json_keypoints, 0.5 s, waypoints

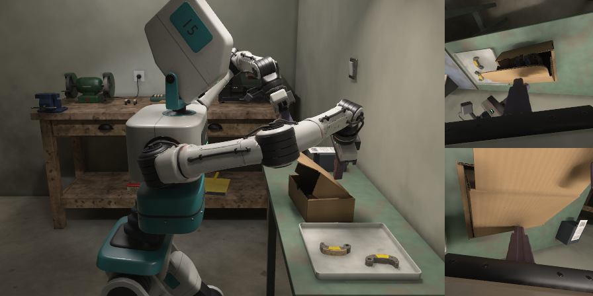R 557 14 972, 7 50 -86, -7 86 50, 0. L 433 35 1069, 41 -30 -86, 7 95 -30, 0. Base. Camera 254 -1210 1418, -4 96 -28, 100 4 -1
{"right": {"points": [549.0, -46.5, 1075.7, 557.5, 5.3, 967.4, 556.2, 22.6, 977.4]}, "left": {"points": [383.8, 71.1, 1172.5, 433.2, 44.2, 1066.0, 431.8, 25.2, 1072.1]}, "base": [0.0, 0.0, 0.000]}

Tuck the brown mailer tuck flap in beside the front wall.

{"right": {"points": [546.4, -46.0, 1075.9, 556.5, 5.3, 967.4, 555.1, 22.6, 977.3]}, "left": {"points": [317.3, 47.8, 1179.0, 395.6, 34.3, 1088.5, 394.6, 14.8, 1092.7]}}
